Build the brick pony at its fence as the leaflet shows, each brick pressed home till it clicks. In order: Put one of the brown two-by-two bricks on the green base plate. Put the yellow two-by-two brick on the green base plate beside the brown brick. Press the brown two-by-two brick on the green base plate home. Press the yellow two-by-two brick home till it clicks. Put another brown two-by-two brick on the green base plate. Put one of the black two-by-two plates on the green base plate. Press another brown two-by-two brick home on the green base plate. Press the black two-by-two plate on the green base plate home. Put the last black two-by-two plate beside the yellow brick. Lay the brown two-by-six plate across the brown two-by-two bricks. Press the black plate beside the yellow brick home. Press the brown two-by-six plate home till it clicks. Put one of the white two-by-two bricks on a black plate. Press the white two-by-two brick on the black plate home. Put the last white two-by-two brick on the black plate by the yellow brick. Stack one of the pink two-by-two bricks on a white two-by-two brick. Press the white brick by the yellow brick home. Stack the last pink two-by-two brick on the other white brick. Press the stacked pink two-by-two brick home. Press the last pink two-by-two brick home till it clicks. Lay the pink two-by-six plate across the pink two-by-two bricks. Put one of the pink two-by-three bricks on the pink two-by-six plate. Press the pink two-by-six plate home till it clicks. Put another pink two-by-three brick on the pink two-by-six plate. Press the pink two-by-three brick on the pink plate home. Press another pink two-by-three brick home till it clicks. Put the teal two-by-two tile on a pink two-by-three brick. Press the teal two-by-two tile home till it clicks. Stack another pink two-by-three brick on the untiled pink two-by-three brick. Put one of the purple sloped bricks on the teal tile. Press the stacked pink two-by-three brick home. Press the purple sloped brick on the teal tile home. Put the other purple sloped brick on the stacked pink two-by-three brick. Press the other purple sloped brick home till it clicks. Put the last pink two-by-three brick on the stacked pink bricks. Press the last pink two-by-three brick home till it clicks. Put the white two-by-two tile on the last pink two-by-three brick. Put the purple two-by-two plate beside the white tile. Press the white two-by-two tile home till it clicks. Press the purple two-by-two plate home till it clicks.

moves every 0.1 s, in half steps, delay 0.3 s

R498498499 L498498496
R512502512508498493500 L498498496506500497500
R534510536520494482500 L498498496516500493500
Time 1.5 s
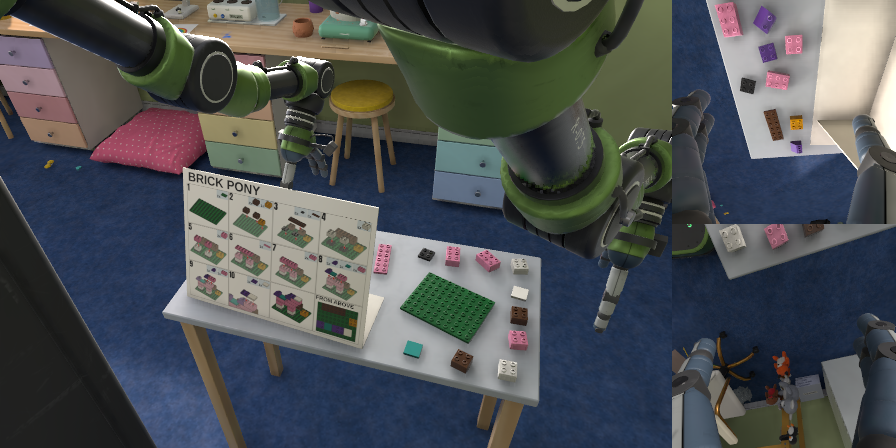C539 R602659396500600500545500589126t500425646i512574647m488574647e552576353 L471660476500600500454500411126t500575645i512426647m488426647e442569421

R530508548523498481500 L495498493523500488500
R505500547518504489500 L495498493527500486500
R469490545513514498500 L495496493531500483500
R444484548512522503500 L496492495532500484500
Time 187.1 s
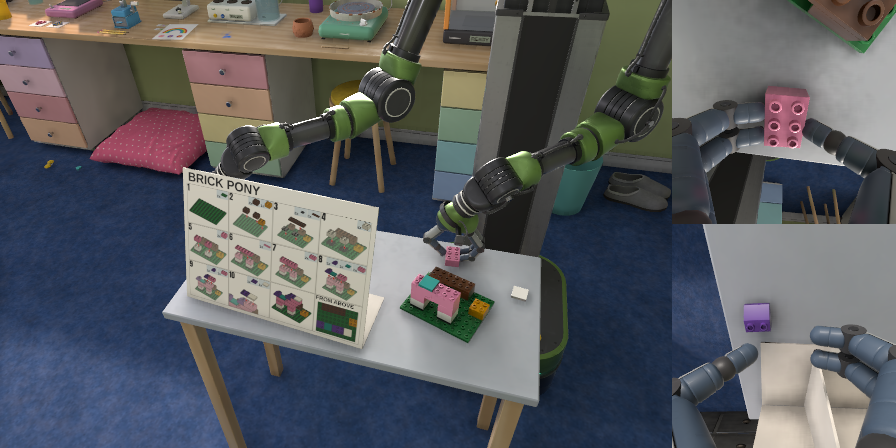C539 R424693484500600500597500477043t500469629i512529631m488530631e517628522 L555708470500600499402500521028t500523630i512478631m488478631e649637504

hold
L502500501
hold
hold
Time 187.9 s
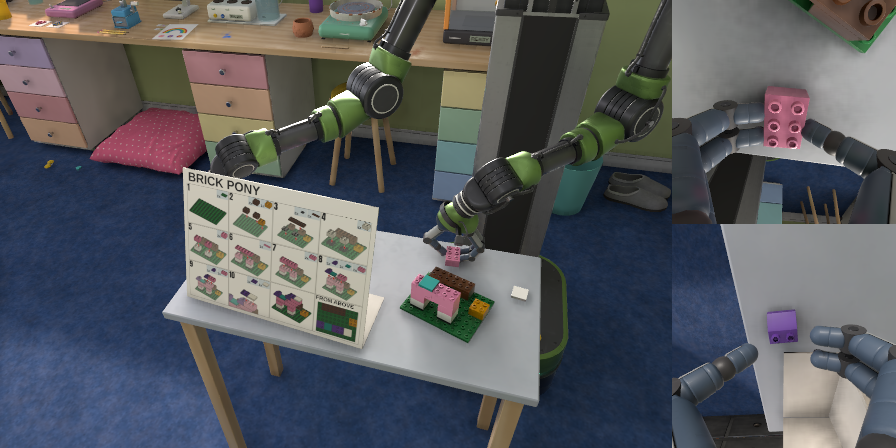C539 R419698486500600500596500473043t500469629i512529631m488530631e512626520 L555709470500600499402500521027t500522629i512478631m488478630e649637504

L496464479502568501500
L495470476502574501500
L495472476502578501500
L495472476500578500500
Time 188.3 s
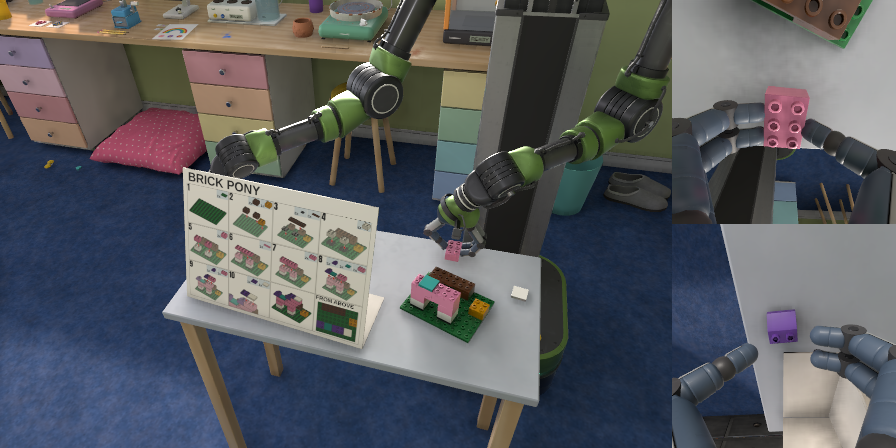C539 R419698486500600500596500473043t500469629i512529631m488530631e512626520 L555702468500600499406500535027t500522629i512478631m488478630e647637503

L497472477500578500500
L497474477500578500500
L497474477500578500500
L495476476500578500500
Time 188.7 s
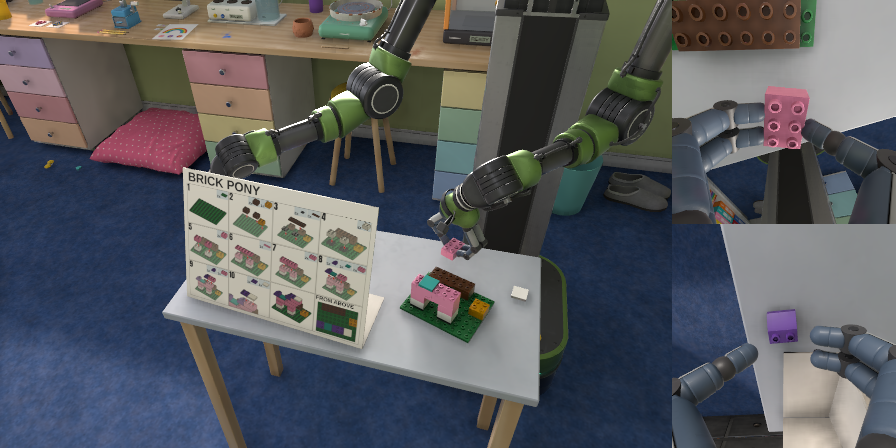C539 R419698486500600500596500473043t500469629i512529631m488530631e512626520 L554698464499600500430500572027t500522629i512478631m488478630e640635498

L498476476495574504500
L498476476488570512500
L500476477478564522500
L500478479469560528500
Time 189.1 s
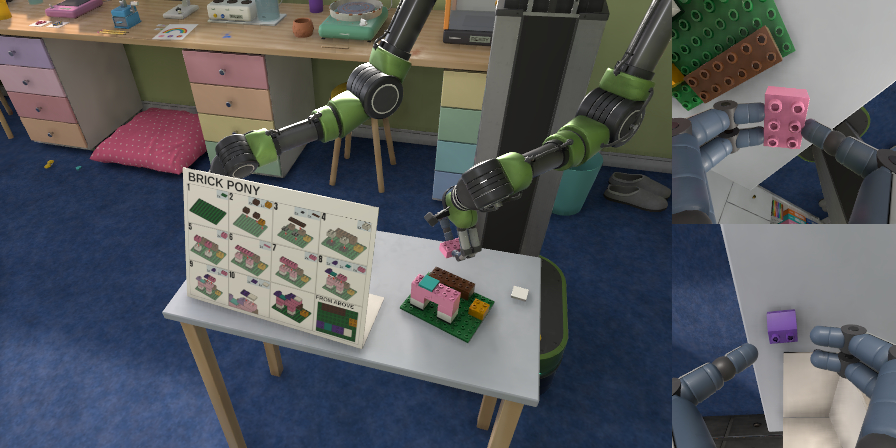C539 R419698486500600500596500473043t500469629i512529631m488530631e512626520 L553694460499600499469500595027t500522629i512478631m488478630e631632491

L502482480464560530500
L501482482462560526500
L501484482460562521500
L500486484461564515500
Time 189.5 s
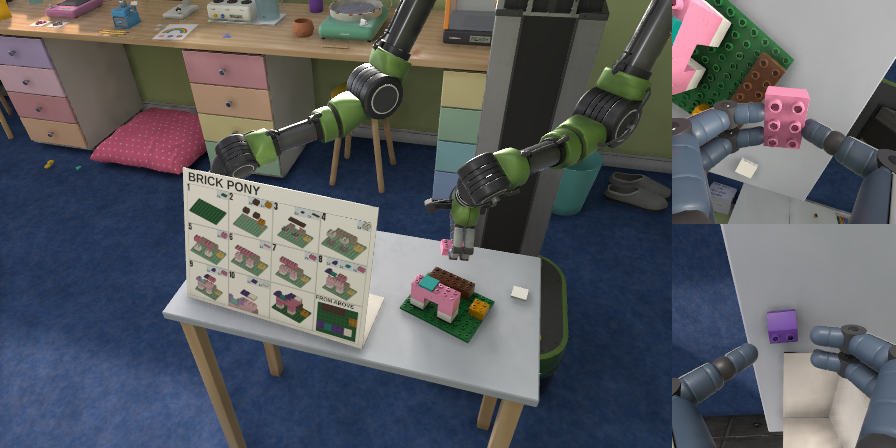C539 R419698486500600500596500473043t500469629i512529631m488530631e512626520 L552690456487599491508510599027t500522629i512478631m488478630e631631491

L500488484462564510500
L500488484465564505500
L500490484467564501500
L500490484468566495500
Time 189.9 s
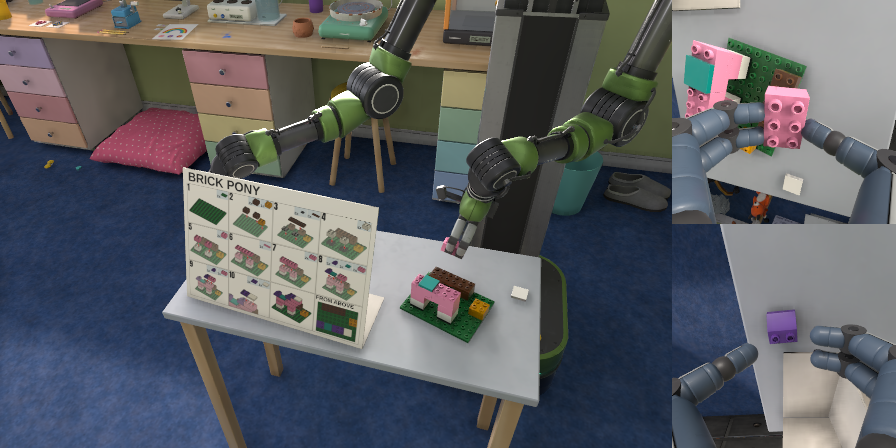C539 R419698486500600500596500473043t500469629i512529631m488530631e512626520 L552687452468592478539534586027t500522629i512478631m488478630e636634495

L499490486470566492500
L499490486472566488500
L499490486475564483500
L497490485477564480500
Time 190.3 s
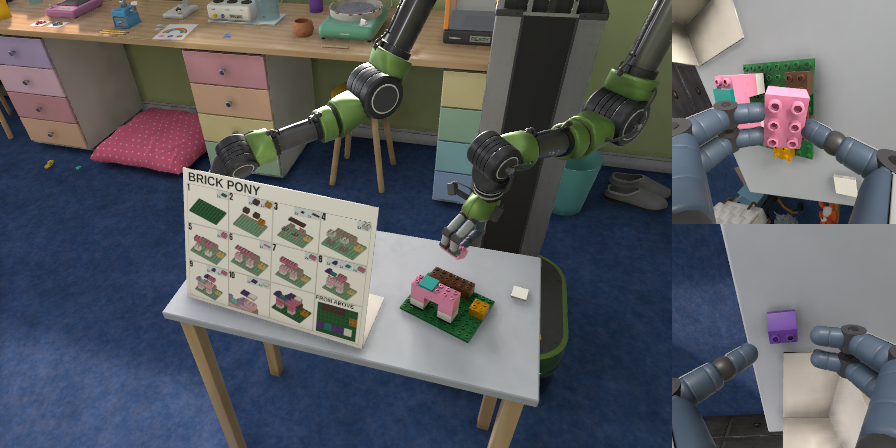C539 R419698486500600500596500473043t500469629i512529631m488530631e512626520 L551686449457587475566549557027t500522629i512478631m488478630e638634497

L497490485480564475500
L496490484482564471500
L497492482485564466500
L495490481489564463500
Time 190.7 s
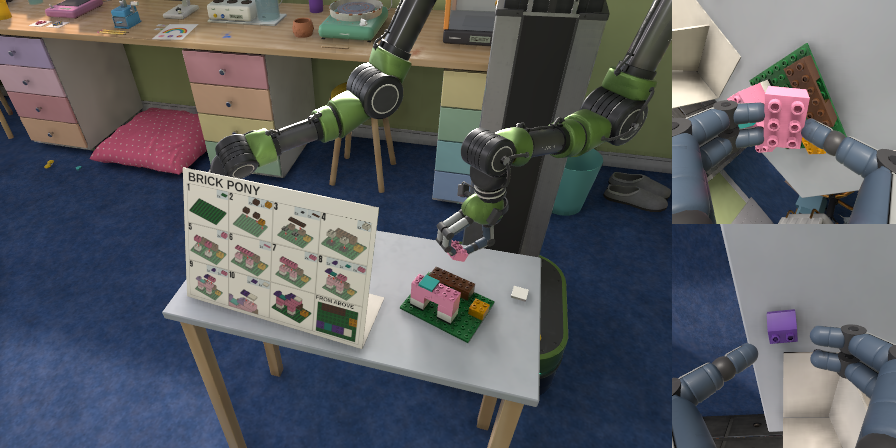C539 R419698486500600500596500473043t500469629i512529631m488530631e512626520 L551684446456587479585549521027t500522629i512478631m488478630e636634497

L496492479494564459500
L494492478498562455500
L494492475505560452500
L492490474510558450500
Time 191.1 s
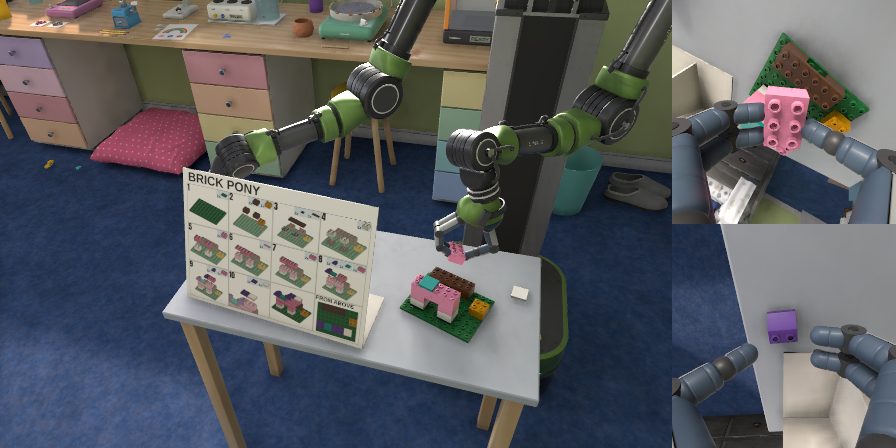C539 R419698486500600500596500473043t500469629i512529631m488530631e512626520 L550683443465593486593532483027t500522629i512478631m488478630e629632494

L494492475510560459500
L495494474507566472500
L498496476504572486500t500495498i500506497
L498496476501576494500
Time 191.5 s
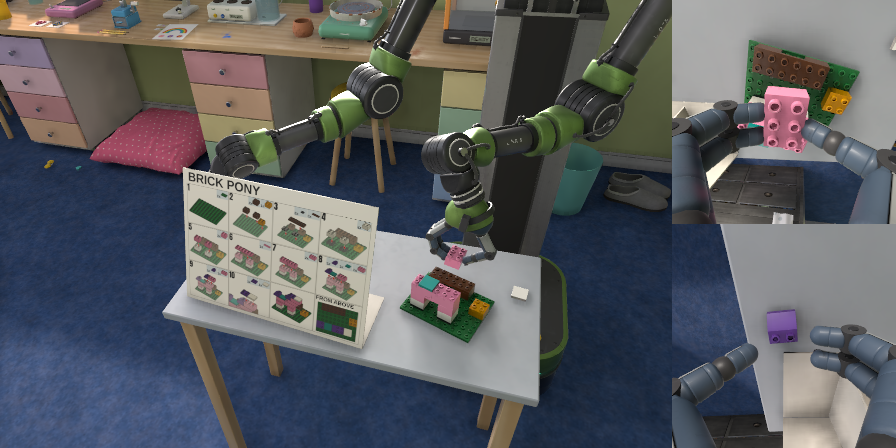C539 R419698486500600500596500473043t500469629i512529631m488530631e512626520 L549682439488599496586509450027t500522629i512478631m488478630e618626489

L500498477500578500500
L497498477499580502500
L497498477499580502500
L497498477499580502500
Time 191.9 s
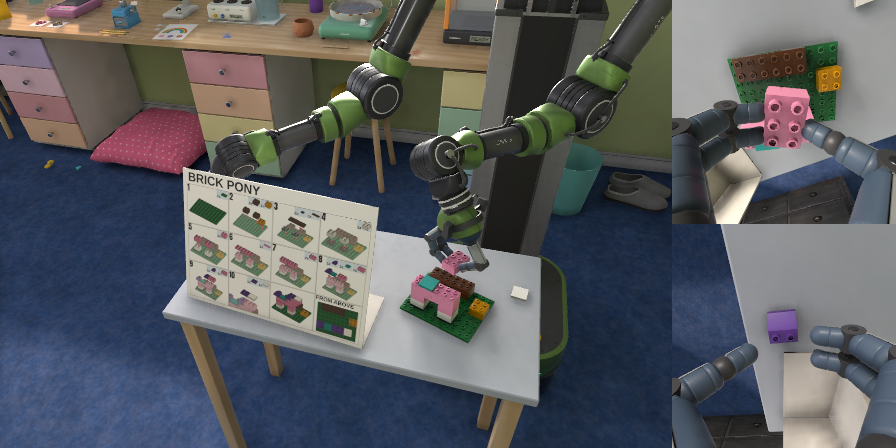C539 R419698486500600500596500473043t500469629i512529631m488530631e512626520 L548682435501600502560501420027t500522629i512478630m488478630e614623487

L498500476499580502500
L498502476499580502500
L498502476499580502500
L498502476499578502500
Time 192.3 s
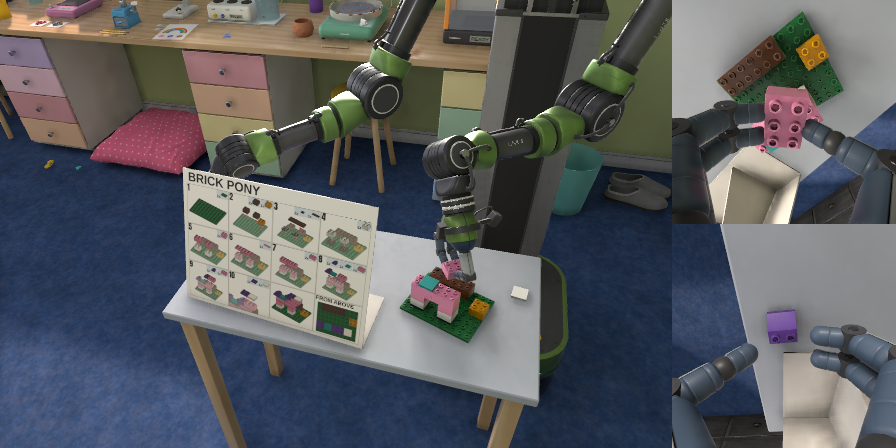C539 R419698486500600500596500473043t500469629i512529631m488530631e512626520 L547682431502600502518502402027t500522629i512478630m488478630e619626488

L497504477499572502500
L498508480499562502500
L499518486499546502500
L502524492499530502500
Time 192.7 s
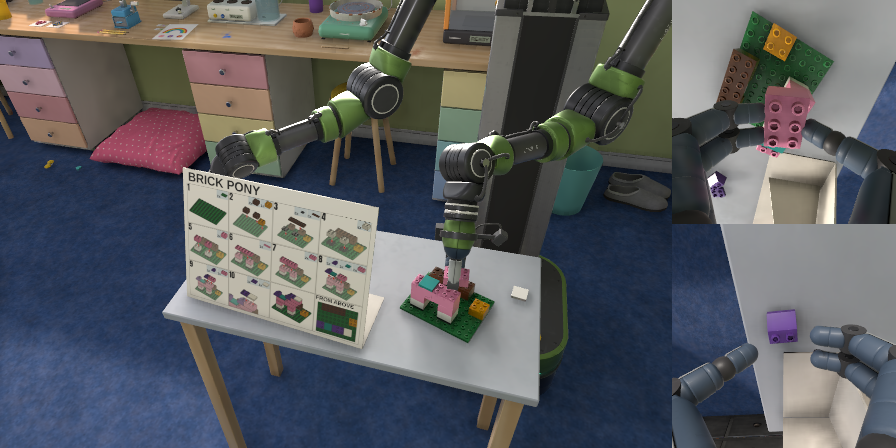C539 R419698486500600500596500473043t500469629i512529631m488530631e512626520 L546682427502600502471502404027t500522629i512479630m488478630e624628488

L502520497
hold
hold
hold
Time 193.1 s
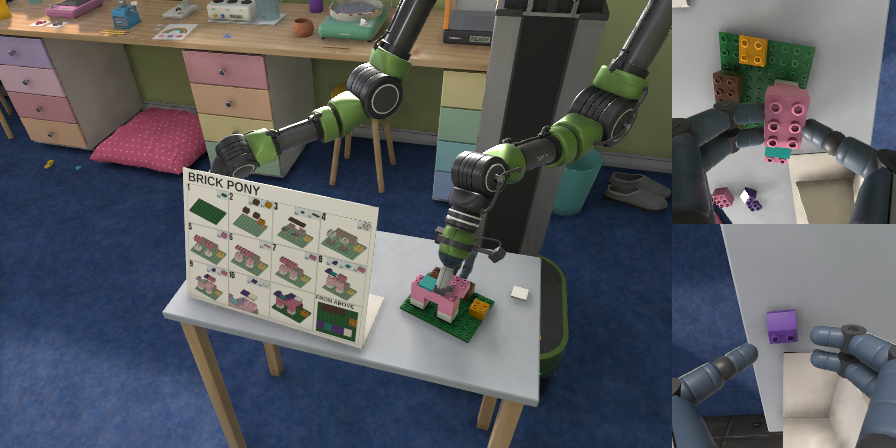C539 R419698486500600500596500473043t500469629i512529631m488530631e512626520 L546685424502600501444502417027t500522629i512479630m488478630e626629487

L503502502501502503500
L502506504501502505500
L502508501
L502508501
